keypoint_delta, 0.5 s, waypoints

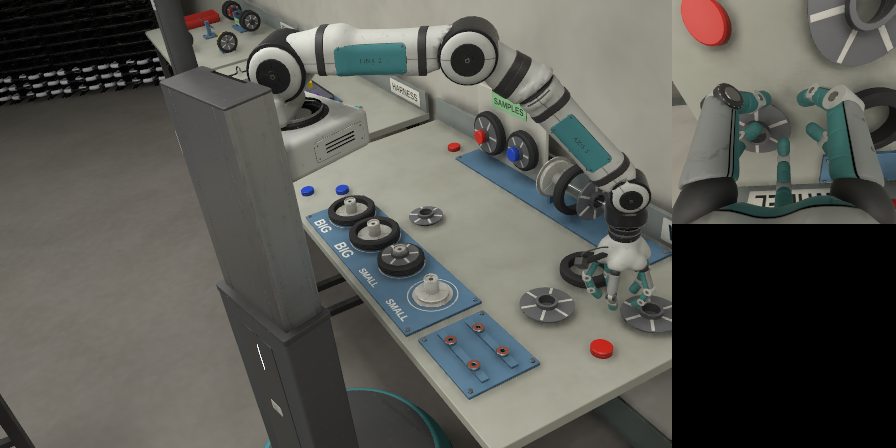R 452 905 1023, 0 100 0, 57 0 82, 60, tips 0 -38 147, 36 -12 147, 22 31 147, -23 30 147, -36 -12 147. Base. Camera 957, -9 53 85, 99 17 0

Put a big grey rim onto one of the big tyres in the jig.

R500500501497500495502500502i500500500m500500500r500500500l500500500 B487453500
